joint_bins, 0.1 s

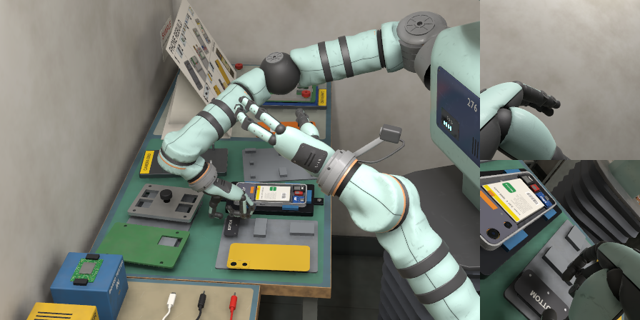R joints 77 37 -80 54 157 -120 -91, 496 -185 29, -1 0 -100, -95 32 1, 23, tips 13 15 91, 13 64 92, 5 37 63. L joints 36 43 -4 126 59 -28 97, 482 128 452, 16 -97 17, -89 -22 -39, 81, tips 13 10 103, 18 -89 104, 3 -89 105. Torso joints 256. Base. Camera 684 901 872, -16 -83 -53, -98 22 -4

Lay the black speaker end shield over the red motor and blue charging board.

126 127 129 127 124 130 126 74 128 128 128 128 128 128 128 128 128 128 128 128 128 128 128 128 255 128 128 128 128 128 128 128 128 128 128 128 128 128
